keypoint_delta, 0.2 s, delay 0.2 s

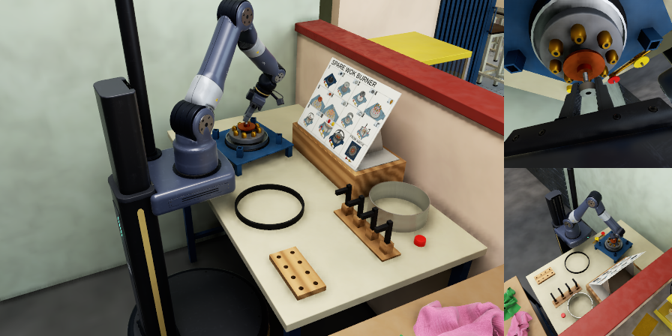R -41 797 1677, -50 86 3, -4 2 -100, 24. Base. Camera 965, -1 53 85, 100 2 0

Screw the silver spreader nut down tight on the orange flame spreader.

R499502500500501477502500525 B500500500
